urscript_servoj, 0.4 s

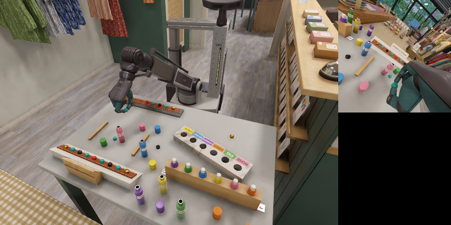R joints 10 127 194 0 -90 1, 690 -103 90, 1 1 -100, 98 -20 1, 0, tips 18 34 104, 18 61 105, 7 33 77, -8 29 70, -17 31 62. Torso joints 240. Base. Camera 1221 309 581, -73 -29 -62, -34 94 -5
servoj([0.1820, 2.2228, 0.194, -0.0062, -1.5693, 0.0215])
rq_move(255)
set_thumb([0.018, 0.034, 0.104])
set_index([0.018, 0.061, 0.105])
set_middle([0.007, 0.033, 0.077])
set_ring([-0.008, 0.029, 0.070])
set_little([-0.017, 0.031, 0.062])
set_torso([0.240])
set_base([0.000, 0.000, 0.0000])

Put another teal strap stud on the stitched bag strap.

servoj([0.2798, 2.2796, 0.113, 0.0856, -1.6404, -0.0963])
set_thumb([0.018, 0.036, 0.103])
set_index([0.019, 0.058, 0.103])
set_middle([0.006, 0.033, 0.077])
set_ring([-0.008, 0.029, 0.069])
set_little([-0.017, 0.031, 0.064])
set_base([0.000, 0.000, -0.0001])
